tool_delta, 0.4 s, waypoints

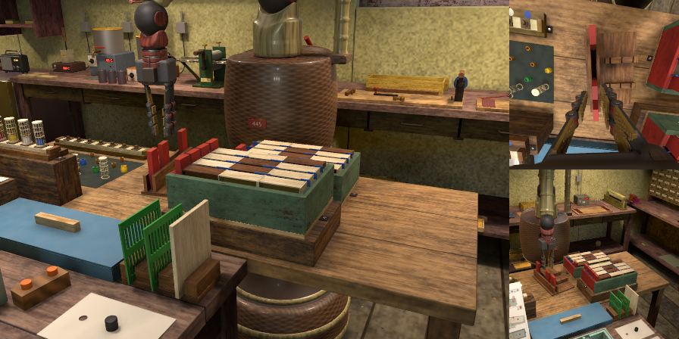R -253 317 1188, 0 100 0, 97 0 -25, 28. Base. Camera 1211, -1 35 94, 100 2 0

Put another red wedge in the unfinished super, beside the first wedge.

R499502532499499501500 B500500500
